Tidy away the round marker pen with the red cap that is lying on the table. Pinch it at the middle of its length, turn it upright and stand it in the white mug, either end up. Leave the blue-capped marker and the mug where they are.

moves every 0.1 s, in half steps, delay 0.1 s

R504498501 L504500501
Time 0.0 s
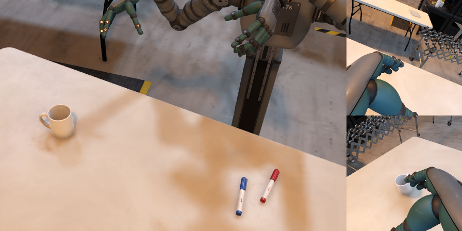C546 R465701534512568428401503486096t515488623i521606624m504606625r487607622l472604602e514724591 L543655475417556495492496600096t515512623i521394624m504394625r487393622l472396602e634652472

Rm500498500
Ri498500500m500481499r500489501l500498501
Ri496500500m500456485r500458494l502476507
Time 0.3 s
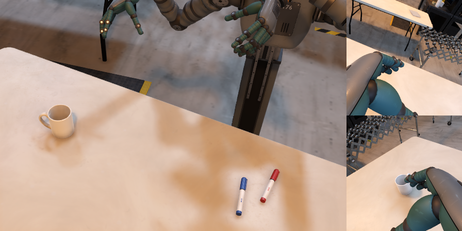C546 R465701534512568428401503486096t515488623i521606624m504602625r487605622l472604602e514724591 L543655475417556495492496600096t515512623i521394624m504394625r487393622l472396602e634652472

Ri495500500m502444462r502436467l506446496
Rm502457456r503447447l507438468
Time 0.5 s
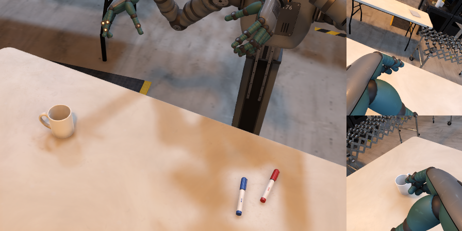C546 R465701534512568428401503486081t515488623i518606624m504563611r488565615l474579609e514724591 L543655475417556495492496600096t515512623i521394624m504394625r487393622l472396602e634652472

Ri498500500m502481467r502475452l504461454
Rm501495486l501487464
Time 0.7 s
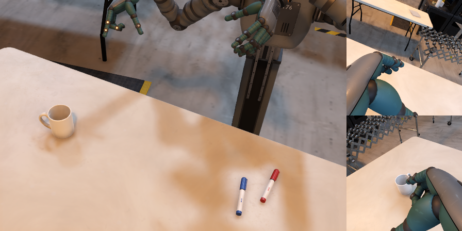C546 R465701534512568428401503486071t515488623i516604624m506544582r490539574l478538578e514724591 L543655475417556495491496600096t515512623i521394624m504394625r487393622l472396602e634652472

Rm500498493l501500483
Ri499499500m500500495r500500498
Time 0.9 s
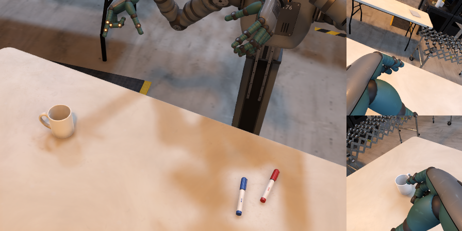C546 R465701534512568428401503486071t515488623i516605624m506543578r490540567l478539563e514724591 L543655475417556495491496600096t515512623i521394624m504394625r487393622l472396602e634652472

R504504489499498502500t500506501i499494501l501500496
R508512469501494504500t500511501i500489501
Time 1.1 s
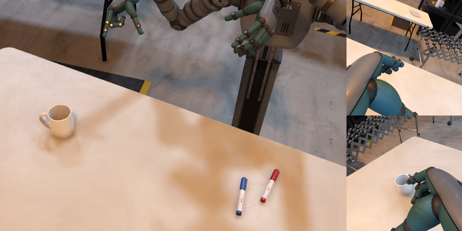C546 R465701533512568428401502485069t515489623i515603624m506544574r490540567l479539561e514724591 L543655475417556495492496600096t515512623i521394624m504394625r487393622l472396602e634652472

R514518452501488509500t500512501i500486501
R518520439503482516500t500513500i500487500
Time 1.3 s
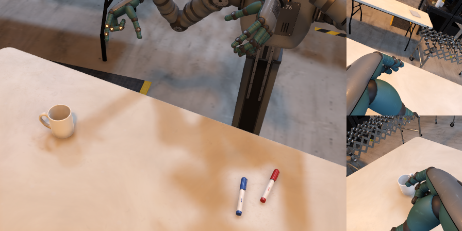C546 R466703527514569429402500481056t515498624i515594625m506544574r490540567l479539560e515726590 L543655475417556495492496600096t515512623i521394624m504394625r487393622l472396602e634652472

R521518435503476522500t500513500i500487500
R525516437503472524500t500513500i500488500 L503498503
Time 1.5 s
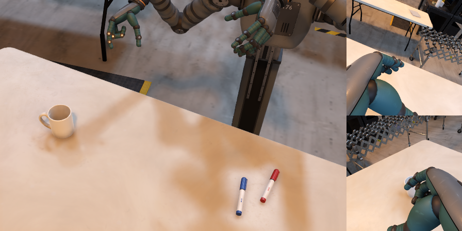C546 R468706520514571431404492472045t515505624i515586625m506544574r490540567l479539560e515727588 L543655475417556495491496600096t515512623i521394624m504394625r487393622l472396602e634652472

R529516438503472522500t500514500i500487500
R531518439503472522500t500512500i500488500
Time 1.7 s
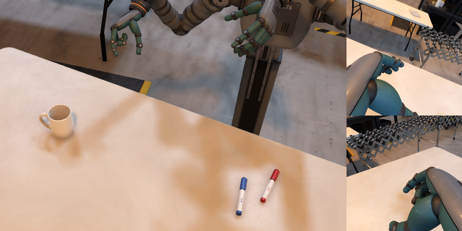C546 R471708513516573434409485462033t515513624i515578625m506544574r490540567l479539559e516728587 L543655475417556495492496600096t515512623i521394624m504394625r487393622l472396602e634652472

R534520435503472524500t500510500i500495500
R539522433503472522500t500507500i500495500
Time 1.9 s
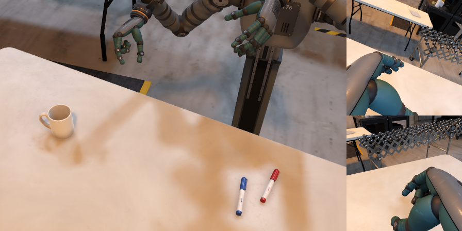C546 R475710506516576437415477452023t515520624i515572625m506544574r490540567l479539559e516728585 L543655475417556495492496600096t515512623i521394624m504394625r487393622l472396602e634652472

R544522430503472522500t500501499i500495499r500501499
R548524430503472524500t501511497i502483496m500500498r500500497l500501498
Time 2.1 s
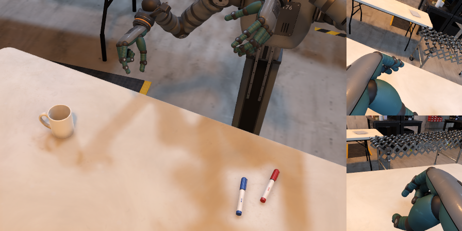C546 R479713498516578440423472442019t515523624i515571625m506544574r490540566l479539559e515729584 L543655475417556495492496600096t515512623i521394624m504394625r487393622l472396602e634652472

R555526430503472524500t500501500i500499500m500500501r500501500l501500500
R561526430503472522500t501510499i501493499m500500499r500500499l500500499
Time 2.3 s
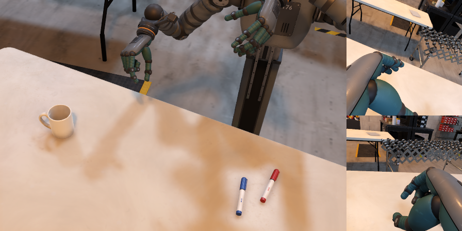C546 R485716490516580442433466434010t516528623i516562623m506544573r490540565l479539558e514729581 L543655475417556495492496600096t515512623i521394624m504394625r487393622l472396602e634652472

R567526430503472522500t499496502i498508502m500500502r500500501l500500501
R573526431503472522500i499505501m500500501l500500501
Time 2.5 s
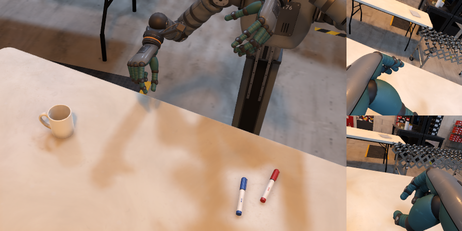C546 R492719482515582445444461427009t516529623i516564624m506544573r490540565l479539559e513729578 L543655475417556495492496600096t515512623i521394624m504394625r487393622l472396602e634652472

R576526435503472522500r500500501
R581526438503472522500
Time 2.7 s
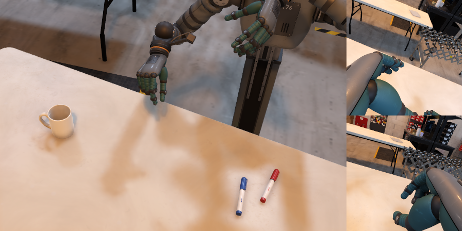C546 R500722475514584448455458421017t515525625i515569625m506544574r490540566l479539559e512730574 L543655475417556495492496600096t515512623i521394624m504394625r487393622l472396602e634652472

R584524443503472522500
R586522450503472522500
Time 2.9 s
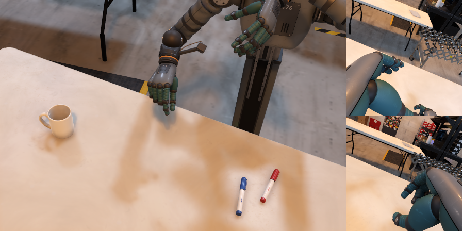C546 R509725468512586451468456416018t515524625i515570625m506544575r490540566l479539560e511731569 L543655475417556495492496600096t515512623i521394624m504394625r487393622l472396602e634652473

R586522455503472522500
R587520459503472522500
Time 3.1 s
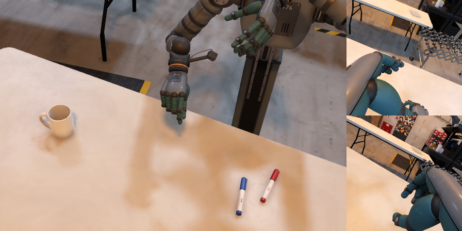C546 R519728463509588453481455413018t515524625i515570625m506544575r490540566l479539560e512731564 L543655475417556495492496600096t515512623i521394624m504394625r487393622l472396602e634652473

R585520465503472522500
R582520468503472522500
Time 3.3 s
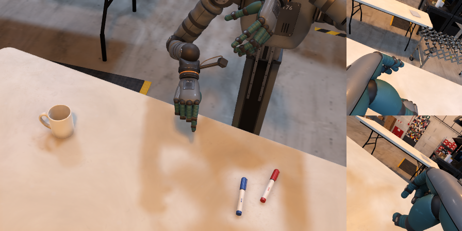C546 R528730459506589455494455411018t515524625i515570625m506544575r490540566l479539560e512732559 L543655475417556495492496600096t515512623i521394624m504394625r487393622l472396602e634652473

R580518474503472522500
R577516477503470522500
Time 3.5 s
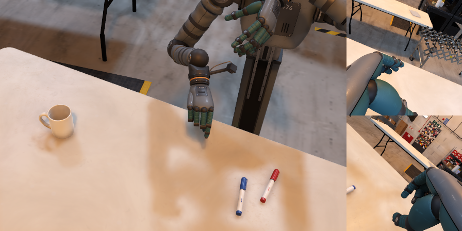C546 R536733456503590457508457410018t515524625i515570625m506544575r490540566l479539560e514732553 L543655475417556495492496600096t515512623i521394624m504394625r487393622l472396602e634652473

R574518480503470522500
R571518483503472522500
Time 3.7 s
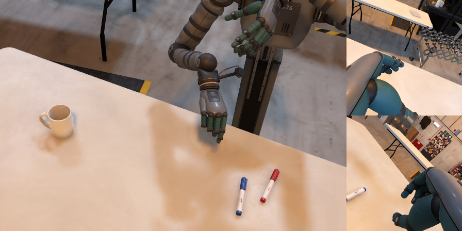C546 R544735453500591458522459411018t515524625i515570625m506544575r490540566l479539560e514732549 L543655475417556495492496600096t515512623i521394624m504394625r487393622l472396602e634652473

R568516486503472522500
R565516488503472522500
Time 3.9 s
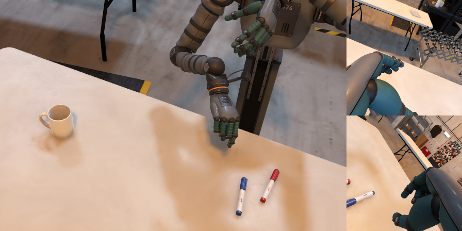C546 R551737452496591459535463414018t515524625i515570625m506544575r490540566l479539560e516731544 L543655475417556495491496600096t515512623i521394624m504394625r487393622l472396602e634652473

R563518489503472522500
R558518492503472522500
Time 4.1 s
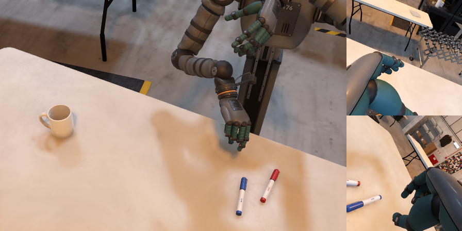C546 R558739450493591460547468418018t515524625i515570625m506544575r490540566l479539560e517731539 L543655475417556495492496600096t515512623i521394624m504394625r487393622l472396602e634652473

R552518494503472522500
R551520493504472520500
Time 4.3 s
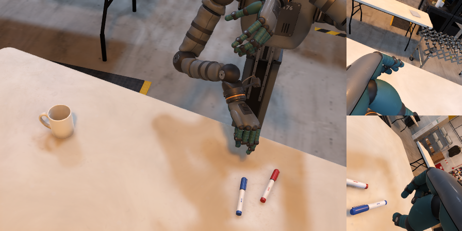C546 R564741449489591460558473423018t515524625i515570625m506544575r490540566l479539560e518730535 L543655475417556495492496600096t515512623i521394624m504394625r487393622l472396602e634652473

R548520495504470520500
R546520496503470522500
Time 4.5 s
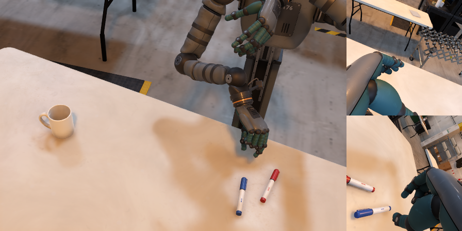C546 R569743448486591460568480430018t515524625i515570625m506544575r490540566l479539560e520728531 L543655475417556495492496600096t515512623i521394624m504394625r487393622l472396602e634652473

R546522496503472522500
R546524496503472522500
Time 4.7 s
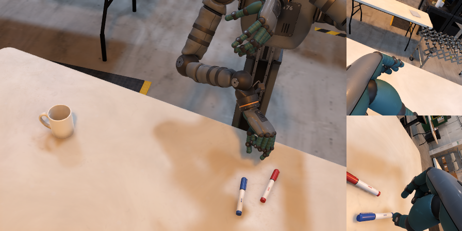C546 R574746448483590460577487437018t515524625i515570625m506544575r490540566l479539560e521727527 L543655475417556495492496600096t515512623i521394624m504394625r487393622l472396602e634652473

R544528495504474520500
R543532491503478518500
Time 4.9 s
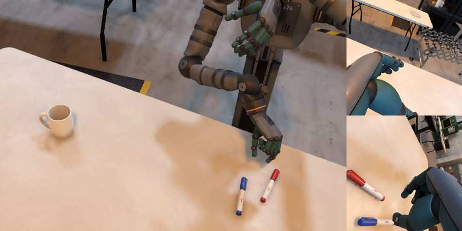C546 R578749447479589459584495445018t515524625i515570625m506544575r490540566l479539560e524726524 L543655475417556495492496600096t515512623i521394624m504394625r487393622l472396602e634652473

R536534493503486511500
R524532497500492506500
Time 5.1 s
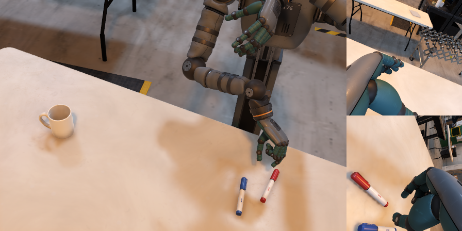C546 R582753446477588459587500451018t515524625i515570625m506544575r490540566l479539560e527725521 L543655475417556495491496600096t515512623i521394624m504394625r487393622l472396602e634652473

R511522499
hold
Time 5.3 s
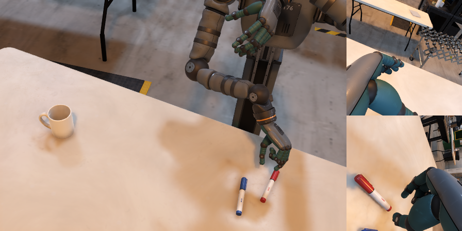C546 R584756446477588458588500452018t515524625i515570625m506544575r490540566l479539560e528726521 L543655475417556495492496600096t515512623i521394624m504394625r487393622l472396602e634652473

R501500503
hold
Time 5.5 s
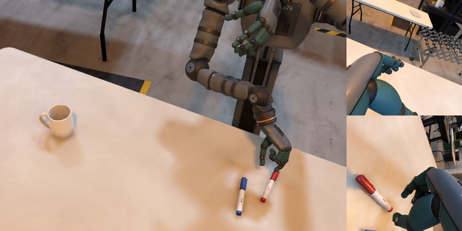C546 R584756446477588458588500452018t515524625i515570625m506544575r490540566l479539560e528726521 L543655475417556496492496600096t515512623i521394624m504394625r487393622l472396602e634652473

hold
hold
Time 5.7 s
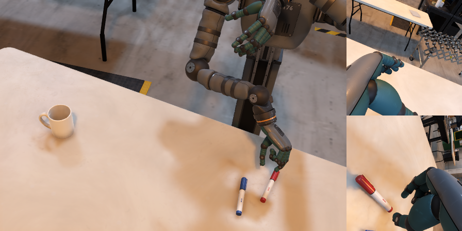C546 R584756446477588458588500452018t515524625i515570625m506544575r490540566l479539560e528726521 L543655475417556496492496600096t515512623i521394624m504394625r487393622l472396602e634652473

hold
R501498504
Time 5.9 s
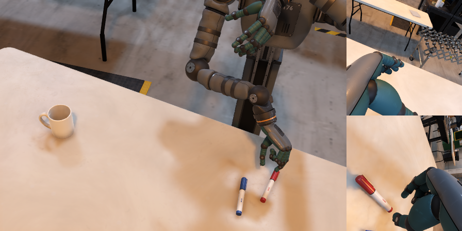C546 R584756446477588458588500452018t515524625i515570625m506544575r490540566l479539560e528726521 L543655475417556496492496600096t515512623i521394624m504394625r487393622l472396602e634652473

hold
hold
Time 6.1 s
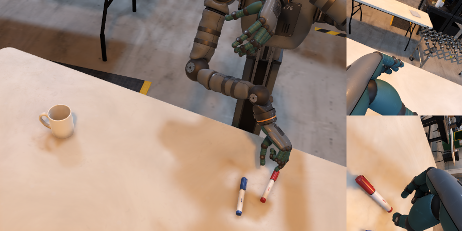C546 R584756446477588458588500452018t515524625i515570625m506544575r490540566l479539560e528726522 L543655475417556496492496600096t515512623i521394624m504394625r487393622l472396602e634652473

R500504500
R508520494
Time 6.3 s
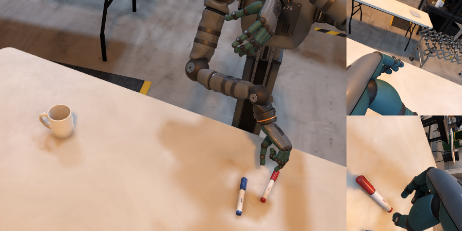C546 R584756446477588458588500452018t515524625i515570625m506544575r490540566l479539560e528726522 L543655475417556496492496600096t515512623i521394624m504394625r487393622l472396602e634652473

R517536487502500501500
R518552485
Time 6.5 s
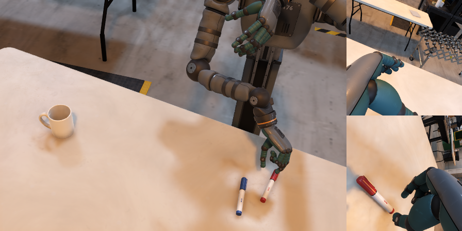C546 R586760444477588459588501452018t515524625i515570625m506544575r490540566l479539560e530726521 L543655475417556495492496600096t515512623i521394624m504394625r487393622l472396602e634652473

R515560486501502498500
R510556495
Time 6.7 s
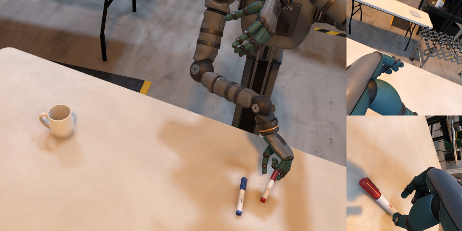C546 R587767442477589460587501451018t515524625i515570625m506544575r490540566l479539560e533727521 L543655475417556495491496600096t515512623i521394624m504394625r487393622l472396602e634652473

R504544499
R502532501
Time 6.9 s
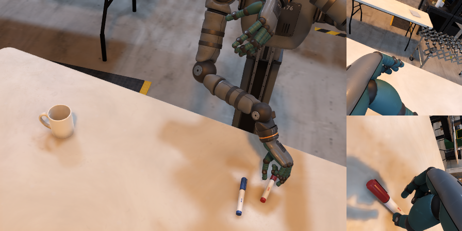C546 R588772442477589460587500451018t515524625i515570625m506544575r490540566l479539560e535728522 L543655475417556495492496600096t515512623i521394624m504394625r487393622l472396602e634652473

R501524503
R501516503
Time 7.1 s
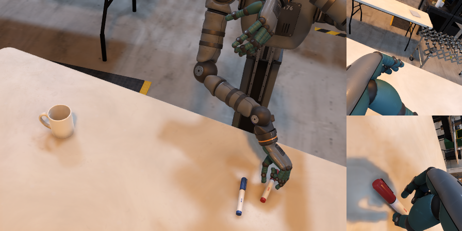C546 R588775442477589460587500451018t515524625i515570625m506544575r490540566l479539560e535728522 L543655475417556495492496600096t515512623i521394624m504394625r487393622l472396602e634652473

R499508502
R499502502
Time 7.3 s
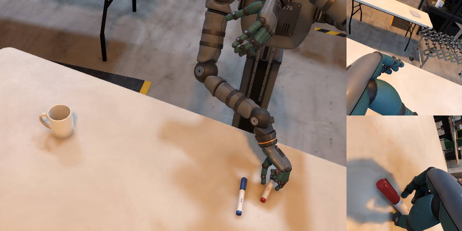C546 R588776442477589459587500451018t515524625i515570625m506544575r490540566l479539560e536729522 L543655475417556496492496600096t515512623i521394624m504394625r487393622l472396602e634652473

hold
hold
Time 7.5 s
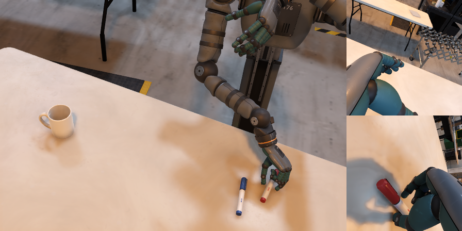C546 R588776442477589459587500451018t514524625i515570625m506544575r490540566l479539560e536729522 L543655475417556496492496600096t515512623i521394624m504394625r487393622l472396602e634652473

R499498502t501500499
R499496502t501505500i500498500
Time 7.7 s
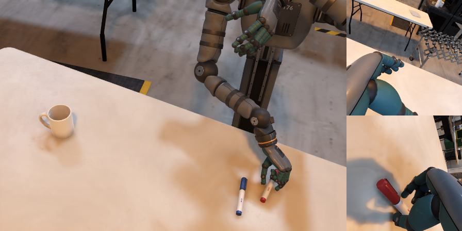C546 R588776442477589460587500451018t514524625i515570625m506544575r490540566l479539560e536729522 L543655475417556496492496600096t515512623i521394624m504394625r487393622l472396602e634652473

Rt501506500i500495500
Rt500504500
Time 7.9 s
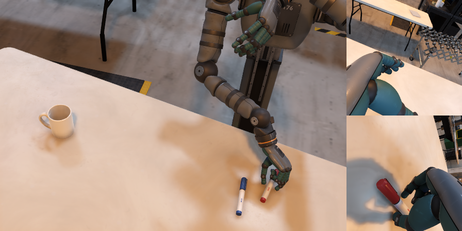C546 R588776442477589460587500451014t515527625i515568625m506544574r490540566l479539560e536729522 L543655475417556496492495600096t515512623i521394624m504394625r487393622l472396602e634652473

Rt500505500i500495500
Rt500504500i500495500
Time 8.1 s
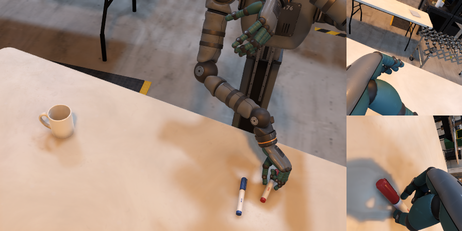C546 R588776442477589460587500451010t515529624i515565625m506544574r490540566l479539560e535729522 L543655475417556496492495600096t515512623i521394624m504394625r487393622l472396602e634652473

Rt500504500i500495500
Rt499504500i500495500
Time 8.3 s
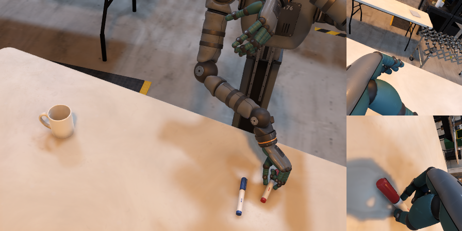C546 R588776442477589460587500451006t515532625i515562626m506544574r490540566l479539560e535729522 L543655475417556496492496600096t515512623i521394624m504394625r487393622l472396602e634652473

Rt499505500
Rt500507498i501493498m500500499r500500499l500500499
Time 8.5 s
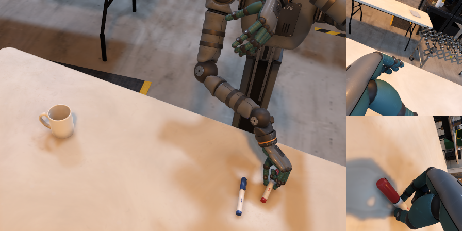C546 R588776442477589460587500451005t515533625i515562626m506544574r490540566l479539560e535728522 L543655475417556496492496600096t515512623i521394624m504394625r487393622l472396602e634652473

Rt502515495i503485495m500500497r500500497l500500497
Rt503521492i504478491l501500497
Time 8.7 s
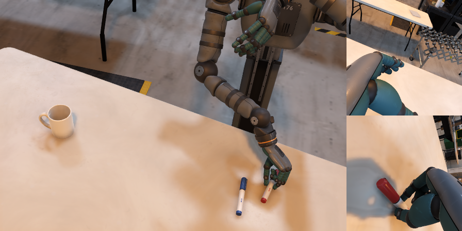C546 R588776442477589460587500451003t515534625i516561626m506544573r490540565l478539559e535729522 L543655475417556496492496600096t515512623i521394624m504394625r487393622l472396602e634652473

R499498502t503520492i504480491m500500497r500500497
R499494504t503521492i504478491m500500497r500500497l501501497
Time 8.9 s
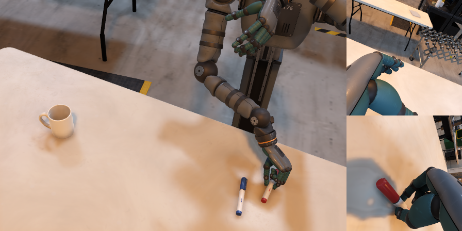C546 R588776442477589460587500451002t515534624i516560625m506544572r490540563l479539557e535728522 L543655475417556496492496600096t515512623i521394624m504394625r487393622l472396602e634652473

R497482503i503478491m500500497
R490470505m500500497r500500497
